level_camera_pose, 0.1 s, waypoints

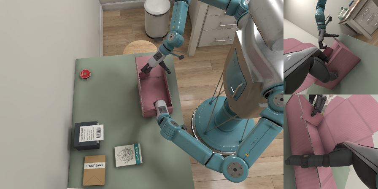R 1 1091 700, -30 95 6, -74 -19 -64, 71, tips 95 -17 87, 23 66 97, 5 71 103. L 31 1092 461, -26 92 28, 12 32 -94, 13, tips 15 -25 124, 16 -61 124, 7 -45 67. Base. Camera 1143, -4 89 45, 100 4 0
R500773425470595506426481436071t500500500i500500500m500500500 L508773365474592528512532406013t500500500i500500500m500500500 B500500500

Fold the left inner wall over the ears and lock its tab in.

R500775425471596507425482436069t500500501m500498500 L508778364477596514513517402000t500492499i500503499m500501504
